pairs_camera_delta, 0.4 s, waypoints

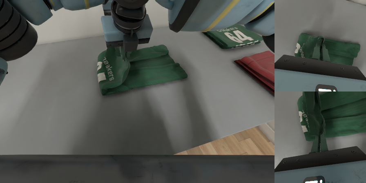R -40 -122 350, -16 26 95, 96 -20 21, 4. L -78 -275 453, -16 27 95, 96 -20 22, 6. Base. Head 0 56. Camera 390, 0 -56 -83

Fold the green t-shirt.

R: position x=+0 y=+0 z=+0 grip=-3 | L: position x=+0 y=+0 z=+0 grip=+2 | base forward=+17 left=-58 turn_left=+0.1 | head pan=+0.0 tilt=-0.1
